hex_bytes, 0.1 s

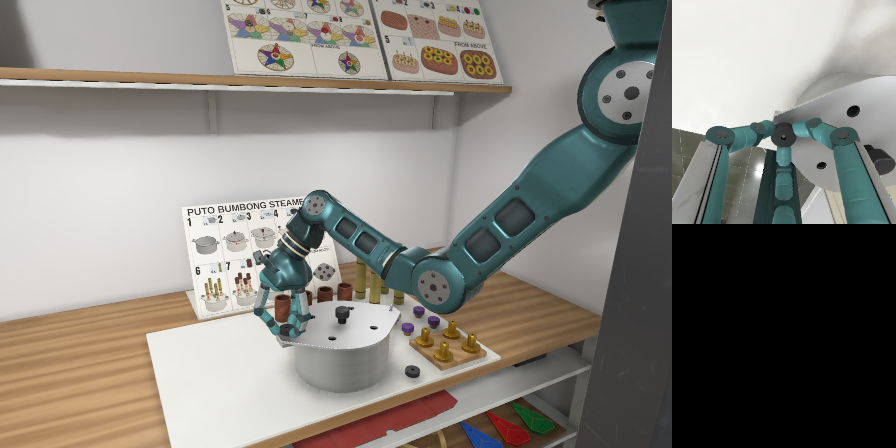R -85 445 790, 1 100 -1, 97 -1 24, 24, tips 0 -21 151, 18 10 151, -17 10 151. Base. Camera 573, 1 28 96, 100 -2 0

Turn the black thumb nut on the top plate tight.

8047FF7FB7F97FFA86EF9800800800800800800800800800800800800
